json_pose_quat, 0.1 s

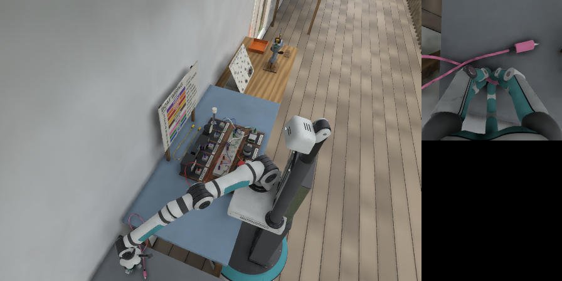R 536 557 735, 0 0 -100, 52 85 0, 21, tips 0 -16 147, 8 -3 144, 13 16 147, -11 14 146, -19 -5 146. Base. Camera 70 810 2196, 21 -62 -76, -93 -37 4
{"arm": {"position": [0.536, 0.557, 0.735], "rotation": [0.000, -0.270, -0.963, 0.001], "gripper": 0.021, "thumb": [0.000, -0.016, 0.147], "index": [0.008, -0.003, 0.144], "middle": [0.013, 0.016, 0.147], "ring": [-0.011, 0.014, 0.146], "little": [-0.019, -0.005, 0.146]}, "base": [0.000, 0.000, 0.000]}

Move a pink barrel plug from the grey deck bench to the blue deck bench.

{"arm": {"position": [0.535, 0.555, 0.736], "rotation": [0.000, -0.271, -0.963, 0.001], "gripper": 0.005, "thumb": [0.000, -0.002, 0.139], "index": [-0.003, 0.000, 0.137], "middle": [0.000, 0.000, 0.136], "ring": [0.000, 0.000, 0.136], "little": [0.000, 0.000, 0.136]}}
